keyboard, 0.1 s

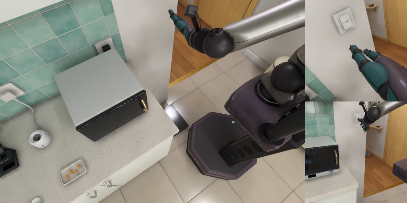R 35 432 500, -77 59 26, 32 1 95, 34, tips 66 96 78, 26 140 101, 4 150 105, -17 142 101, -38 119 90. Camera 714, -3 89 46, 100 3 0

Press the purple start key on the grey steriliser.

> x8 thumb -2 -2 4 index 1 -4 3 middle -1 -16 10 ring 0 -6 5
